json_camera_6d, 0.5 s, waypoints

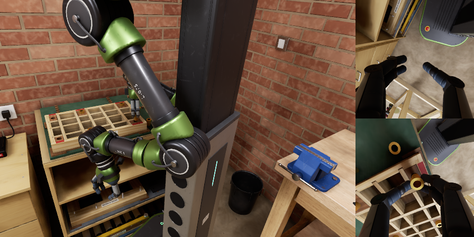R -213 -26 1143, -4 90 44, 20 44 -88, 15, tips 0 -13 144, 12 20 147, -12 17 146. L -269 278 851, -24 79 57, 83 47 -29, 32, tips 0 25 145, 12 -24 146, -12 -24 146. Base. Camera 1513, 7 -87 -49
{"right": {"position": [-0.213, -0.026, 1.143], "rotation": [0.978, -0.055, 0.200, 0.204, 0.438, -0.875], "gripper": 0.015, "thumb": [0.000, -0.013, 0.144], "index": [0.012, 0.020, 0.147], "middle": [-0.012, 0.017, 0.146]}, "left": {"position": [-0.269, 0.278, 0.851], "rotation": [0.497, -0.399, 0.771, 0.833, 0.469, -0.294], "gripper": 0.032, "thumb": [0.000, 0.025, 0.145], "index": [0.012, -0.024, 0.146], "middle": [-0.012, -0.024, 0.146]}, "base": [0.000, 0.000, 0.000]}

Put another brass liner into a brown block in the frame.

{"right": {"position": [-0.217, -0.024, 1.147], "rotation": [0.979, -0.062, 0.196, 0.204, 0.417, -0.886], "gripper": 0.000, "thumb": [0.000, 0.014, 0.130], "index": [0.012, -0.010, 0.132], "middle": [-0.012, -0.008, 0.135]}, "left": {"position": [-0.269, 0.278, 0.851], "rotation": [0.496, -0.396, 0.773, 0.832, 0.470, -0.294], "gripper": 0.032, "thumb": [0.000, 0.025, 0.145], "index": [0.012, -0.024, 0.146], "middle": [-0.012, -0.024, 0.146]}, "base": [0.000, 0.000, 0.000]}
